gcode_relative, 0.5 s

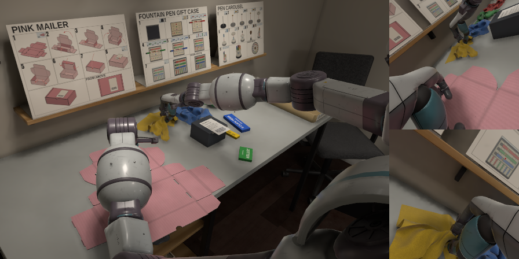R 1037 -349 29, 25 -4 -97, 96 -13 25, 1, tips 21 46 152, 30 66 154, 6 69 153. L 867 -22 32, 4 -3 -100, -80 60 -5, 39, tips 29 -14 133, 25 -92 135, 8 -54 93. Base. Camera 109 525 763, 55 -65 -52, -72 -69 10

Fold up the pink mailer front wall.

T1 G91 G1 X-7.8 Y0.6 Z22.5 A0.3 B0.4 C0.0 S30.3
T1 M100 (thumb) -0.7 -7.9 1.9
T1 M100 (index) 0.0 8.6 -0.2
T1 M100 (middle) -0.4 8.7 0.2
T2 G91 G1 X-107.8 Y48.5 Z25.0 A-2.4 B-3.3 C12.2 S28.9
T2 M100 (thumb) -3.3 -7.0 0.5
